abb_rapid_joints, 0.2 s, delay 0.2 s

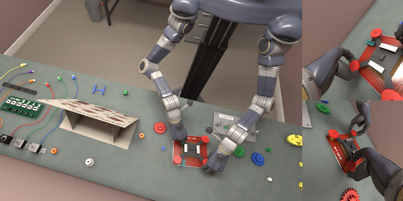R joints 37 36 -70 91 40 -66 -10, 497 -52 46, 0 0 -100, 69 72 0, 35, tips 15 22 124, 24 71 126, 7 73 125, -10 41 58, -21 40 53. L joints 29 39 -58 80 22 -66 16, 586 122 46, 0 1 -100, -97 24 0, 35, tips 15 -21 124, 23 -71 125, 6 -72 125, -9 -40 58, -21 -40 53. Torso joints 622. Base. Camera 789 -143 921, -45 -12 -88, -32 95 3
T_ROB_R: MoveAbsJ [37.4,35.5,-70.3,91.4,40.1,-66.0,-9.8], vmax, fine, tool0;
T_ROB_R: g_MoveTo 35.2;
T_ROB_R: Set_thumb [14.9,21.9,124.2];
T_ROB_R: Set_index [24.1,71.4,125.6];
T_ROB_R: Set_middle [6.8,72.6,125.1];
T_ROB_R: Set_ring [-9.7,41.1,57.9];
T_ROB_R: Set_little [-21.1,39.7,52.5];
T_ROB_L: MoveAbsJ [29.5,38.7,-58.3,80.2,22.4,-65.5,16.3], vmax, fine, tool0;
T_ROB_L: g_MoveTo 35.4;
T_ROB_L: Set_thumb [15.3,-21.1,124.2];
T_ROB_L: Set_index [23.4,-71.4,125.2];
T_ROB_L: Set_middle [6.4,-71.6,124.9];
T_ROB_L: Set_ring [-9.5,-39.8,58.4];
T_ROB_L: Set_little [-21.2,-39.7,52.8];
Set_torso [621.5];
Set_base [0.0,0.0,0.0];

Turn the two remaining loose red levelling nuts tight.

T_ROB_R: MoveAbsJ [23.3,26.8,-64.2,95.9,-0.7,-79.5,43.4], vmax, fine, tool0;
T_ROB_R: g_MoveTo 20.6;
T_ROB_R: Set_thumb [16.8,39.6,120.3];
T_ROB_R: Set_index [22.8,61.7,123.6];
T_ROB_R: Set_middle [6.4,62.8,122.3];
T_ROB_R: Set_ring [-10.6,42.8,55.7];
T_ROB_R: Set_little [-21.4,41.5,50.8];
T_ROB_L: MoveAbsJ [30.4,49.4,-57.7,63.2,65.3,-66.6,-45.2], vmax, fine, tool0;
T_ROB_L: g_MoveTo 20.8;
T_ROB_L: Set_thumb [15.2,-35.8,121.2];
T_ROB_L: Set_index [22.4,-62.8,123.2];
T_ROB_L: Set_middle [6.3,-64.7,122.9];
T_ROB_L: Set_ring [-10.5,-41.3,56.7];
T_ROB_L: Set_little [-21.3,-41.2,51.2];
Set_base [0.0,-0.1,0.0];
